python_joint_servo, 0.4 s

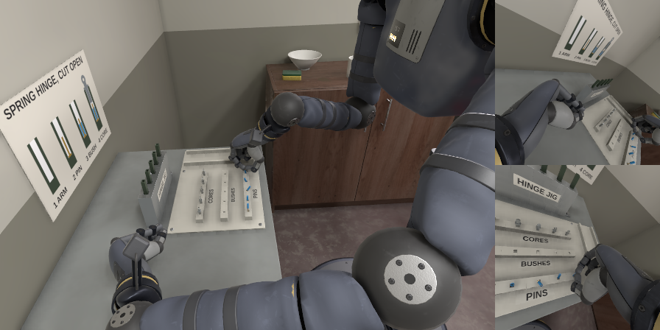R joints -1 2 -35 116 -34 -98 63, 412 -106 16, 1 0 -100, 80 -60 1, 0, tips 18 38 106, 19 52 107, 7 45 64, -10 43 57, -21 42 52. L joints 44 30 -51 46 135 -63 -26, 591 140 69, -37 -86 -34, -92 40 0, 0, tips 14 -39 123, 22 -48 125, 4 -49 125, -12 -51 122, -28 -53 110. Torso joints 789. Base. Camera 436 547 499, -4 -81 -58, -100 7 -3
right.servo_j([-0.019, 0.041, -0.614, 2.019, -0.597, -1.711, 1.091])
right.gripper.move(0.000)
right.move_thumb(0.018, 0.038, 0.106)
right.move_index(0.019, 0.052, 0.107)
right.move_middle(0.007, 0.045, 0.064)
right.move_ring(-0.010, 0.043, 0.057)
right.move_little(-0.021, 0.042, 0.052)
left.servo_j([0.764, 0.526, -0.888, 0.799, 2.361, -1.105, -0.453])
left.gripper.move(0.000)
left.move_thumb(0.014, -0.039, 0.123)
left.move_index(0.022, -0.048, 0.125)
left.move_middle(0.004, -0.049, 0.125)
left.move_ring(-0.012, -0.051, 0.122)
left.move_little(-0.028, -0.053, 0.110)
torso.move(0.789)
base.move(0.000, 0.000, 0.000)

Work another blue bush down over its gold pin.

right.servo_j([-0.028, 0.045, -0.613, 1.999, -0.594, -1.695, 1.102])
right.move_thumb(0.021, 0.058, 0.093)
right.move_index(0.023, 0.033, 0.093)
right.move_little(-0.021, 0.042, 0.051)
left.servo_j([0.769, 0.521, -0.889, 0.790, 2.360, -1.109, -0.453])
left.move_thumb(0.014, -0.042, 0.123)
left.move_index(0.022, -0.050, 0.125)
left.move_middle(0.004, -0.049, 0.124)
left.move_little(-0.027, -0.054, 0.110)
